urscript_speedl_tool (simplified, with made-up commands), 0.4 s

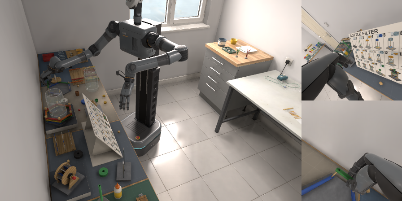R -837 1064 1565, 0 100 1, -93 0 -37, 4, tips 16 33 123, 24 54 125, 6 54 124, -14 42 57. L -121 871 1113, 1 100 0, 16 0 99, 96, tips 17 13 122, 29 -106 123, 6 -107 125, -18 -107 121. Base. Camera 1143, 3 61 80, 100 -6 0

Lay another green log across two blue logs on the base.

right: speedl(in_tool([0.001, 0.000, 0.024, 0.00, 0.02, -0.02]), a=5)
right: rq_move(255)
right: set_thumb([0.000, 0.000, 0.000])
right: set_index([0.000, 0.000, 0.000])
right: set_middle([0.000, 0.000, 0.000])
right: set_ring([0.000, 0.000, 0.000])
left: speedl(in_tool([0.000, 0.000, 0.000, 0.00, 0.00, 0.00]), a=5)
left: rq_move(0)
left: set_thumb([0.000, 0.000, 0.000])
left: set_index([0.000, 0.000, 0.000])
left: set_middle([0.000, 0.000, 0.000])
left: set_ring([0.000, 0.000, 0.000])
set_base([0.000, 0.000, 0.000])
